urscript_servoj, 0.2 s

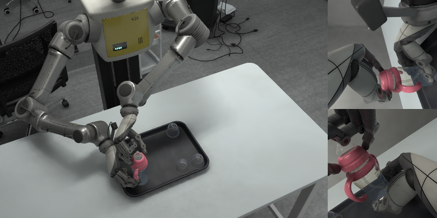R joints 33 51 -25 101 -152 42 -73, 744 -215 40, 55 71 -44, 79 -61 0, 50, tips 13 15 134, 26 81 135, 7 82 135, -11 47 60. L joints 109 15 -108 84 34 -47 48, 736 -213 142, 74 24 -63, -35 94 -5, 30, tips 13 -18 134, 16 -81 136, 7 -47 80, -11 -44 71. Torso joints 659. Camera 1475 -445 1207, -62 29 -73, 43 90 -1
servoj([0.5677, 0.8914, -0.4410, 1.7542, -2.6455, 0.7311, -1.2691]) # right
rq_move(132) # right
set_thumb([0.013, 0.015, 0.134]) # right
set_index([0.026, 0.081, 0.135]) # right
set_middle([0.007, 0.082, 0.135]) # right
set_ring([-0.011, 0.047, 0.060]) # right
servoj([1.9056, 0.2578, -1.8849, 1.4710, 0.5978, -0.8187, 0.8403]) # left
rq_move(182) # left
set_thumb([0.013, -0.018, 0.134]) # left
set_index([0.016, -0.081, 0.136]) # left
set_middle([0.007, -0.047, 0.080]) # left
set_ring([-0.011, -0.044, 0.071]) # left
set_torso([0.659])

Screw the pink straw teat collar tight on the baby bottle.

servoj([0.5673, 0.8910, -0.4409, 1.7531, -2.6461, 0.7290, -1.2688]) # right
rq_move(169) # right
set_thumb([0.016, 0.047, 0.127]) # right
set_index([0.024, 0.066, 0.132]) # right
set_middle([0.006, 0.066, 0.131]) # right
set_ring([-0.011, 0.046, 0.060]) # right
servoj([1.9062, 0.2558, -1.8862, 1.4693, 0.5966, -0.8178, 0.8415]) # left
rq_move(218) # left
set_thumb([0.013, -0.020, 0.134]) # left
set_index([0.017, -0.073, 0.135]) # left
set_middle([0.007, -0.047, 0.078]) # left
set_ring([-0.011, -0.044, 0.069]) # left
